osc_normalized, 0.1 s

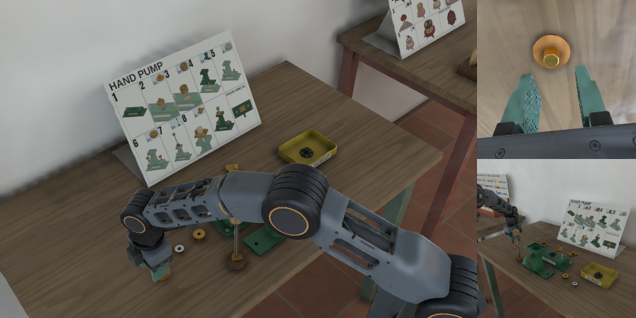R 643 80 49, 0 0 -100, -93 37 0, 38. Camera 161 577 1009, 34 -64 -69, -88 -47 0

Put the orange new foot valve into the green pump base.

[-0.003, -0.017, -0.026, 0.000, 0.000, 0.000, 0.19]
